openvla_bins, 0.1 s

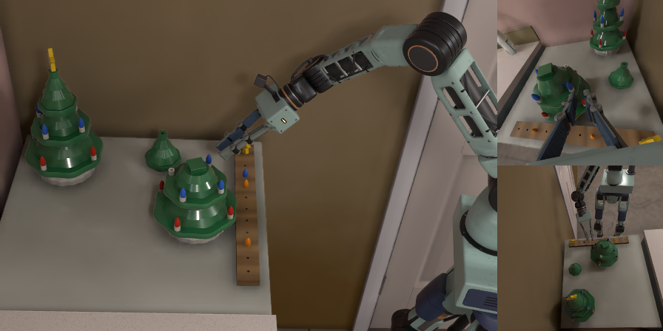R -52 -42 1691, -77 59 23, -29 -65 70, 19. Camera 1269, 6 -74 -67

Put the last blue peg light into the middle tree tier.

137 130 142 128 140 132 35
